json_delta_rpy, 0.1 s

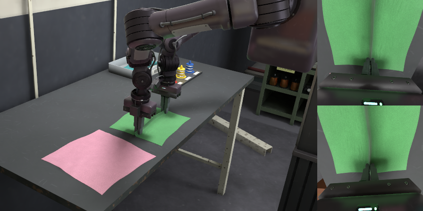R 482 -104 13, 0 0 -100, 100 6 0, 3. L 471 106 14, 0 0 -100, -100 -6 0, 3. Base. Camera -151 1100 671, 44 -79 -43, -86 -51 8

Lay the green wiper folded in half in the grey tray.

{"right": {"grip": 0.04}, "left": {"grip": 0.01}}
